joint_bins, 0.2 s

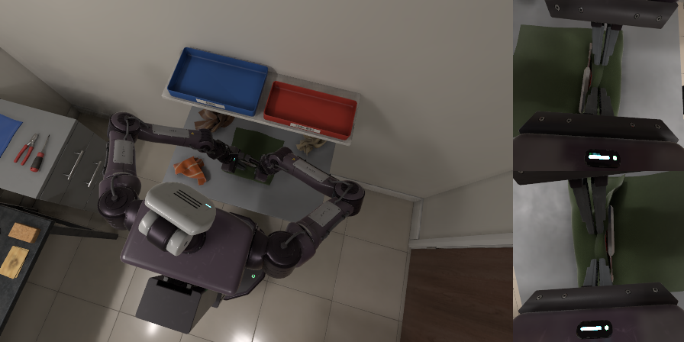R joints 67 38 -104 99 -48 -15 53, 415 -69 792, 6 30 -95, 100 -2 6, 4. L joints 73 33 -115 96 -29 -4 54, 416 3 793, 4 -50 -86, -100 2 -6, 4. Torso joints 779. Base. Camera 66 -163 2041, 27 8 -96, 27 -96 0

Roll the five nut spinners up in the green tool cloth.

128 127 128 126 128 129 127 16 128 127 129 125 128 130 128 16 128 128 128 128
